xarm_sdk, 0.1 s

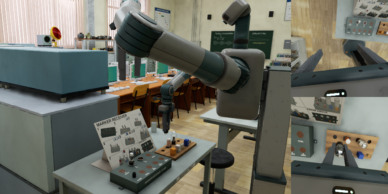R 466 -275 163, -1 -1 -100, -24 -97 1, 28. L 454 299 580, 0 0 -100, 0 -100 0, 128. Base. Camera 27 1200 709, 36 -91 -21, -93 -37 2
right.set_servo_cartesian([466.2, -275.5, 162.5, 179.6, 0.2, -13.9])
right.set_gripper_position(189)
left.set_servo_cartesian([454.1, 298.9, 579.8, -179.9, 0.1, 0.0])
left.set_gripper_position(850)
base.move(0.0, 0.0, 0.0)

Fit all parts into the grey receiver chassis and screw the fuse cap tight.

right.set_servo_cartesian([483.7, -205.2, 152.6, 179.8, 0.1, -13.8])
right.set_gripper_position(115)
left.set_servo_cartesian([454.5, 299.6, 579.5, -180.0, 0.1, 0.0])
base.move(-0.1, -0.1, 0.0)
